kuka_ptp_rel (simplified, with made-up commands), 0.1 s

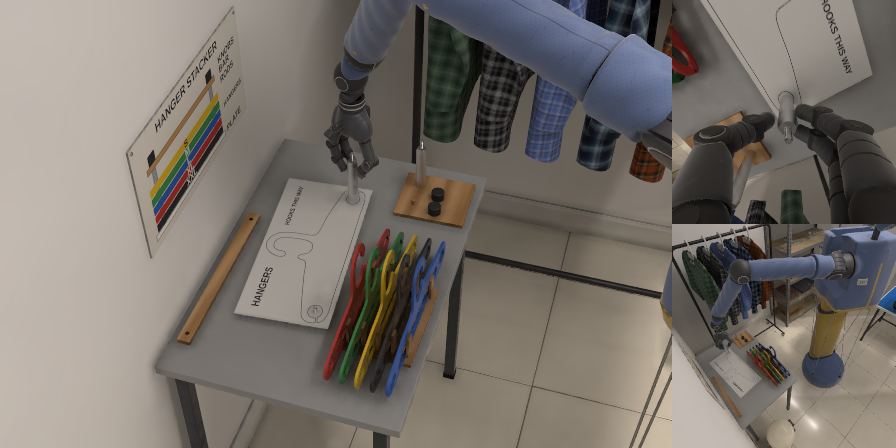R joints -36 103 -73 75 21 25 -168, 34 -1065 898, -1 0 -100, 3 -100 0, 25, tips 0 -24 177, 15 24 178, -15 23 178. Torso joints 925. Base. Camera 1211 302 2504, -45 -55 -71, -75 66 -3

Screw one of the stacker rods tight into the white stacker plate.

GRIP(16.2)
SET_thumb({thumb_x 0.0, thumb_y 2.1, thumb_z 0.0})
SET_index({index_x 0.0, index_y -1.7, index_z 0.0})
SET_middle({middle_x 0.0, middle_y -1.9, middle_z 0.0})
